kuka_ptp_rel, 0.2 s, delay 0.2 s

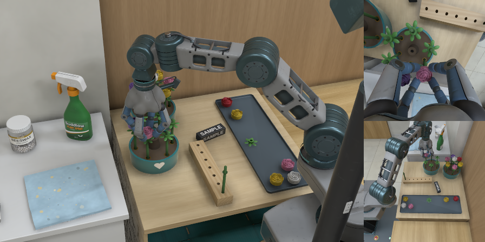R joints -1 -58 40 61 1 79 -90, 475 419 161, 0 0 -100, -85 53 0, 34, tips 0 -27 156, 27 0 157, 0 26 157, -27 0 156. Torso joints 533. Base. Camera -561 643 1059, 74 -24 -63, -29 -96 2

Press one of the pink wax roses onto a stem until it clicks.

PTP_REL {A1 0.02, A2 -0.09, A3 0.07, A4 0.13, A5 -0.02, A6 -0.20, A7 0.10}
GRIP(19.5)
